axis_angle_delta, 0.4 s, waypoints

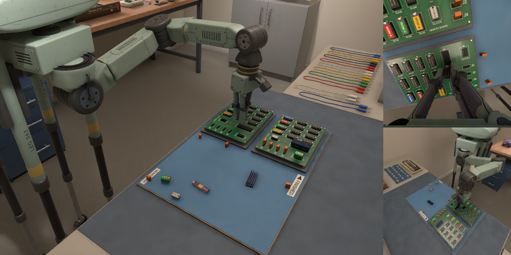R 675 235 75, 0 -1 -100, -41 -91 1, 15. Base. Camera 877 -584 585, -35 75 -56, 90 43 1

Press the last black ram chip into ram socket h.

position: -1.3 3.6 -1.2; rotation: 0.04 0.01 1.00 14.3; gripper: 0.0
base: 0.0 0.0 0.0
